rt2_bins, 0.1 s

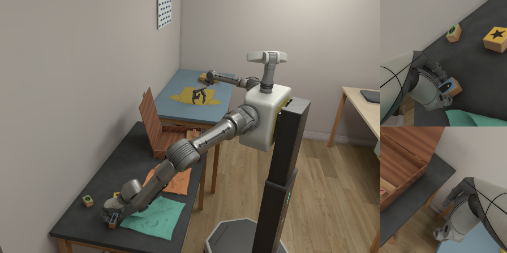R 696 -456 195, -14 5 -99, 83 55 -9, 34, tips 13 16 134, 16 85 135, 7 47 80, -11 43 71. L 483 692 31, 0 1 -100, -91 -42 0, 25, tips 15 -29 135, 25 -70 136, 7 -69 136, -11 -68 132. Base. Camera -367 1445 1118, 45 -76 -46, -85 -53 4

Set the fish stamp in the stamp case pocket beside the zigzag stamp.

0 128 128 128 128 128 128 171 128 128 128 128 128 128 128 128 128 128 128 128 128 128 128 128 128 128 232 128 123 127 128 131 127 128 129 127 128 129 127 128 128 128
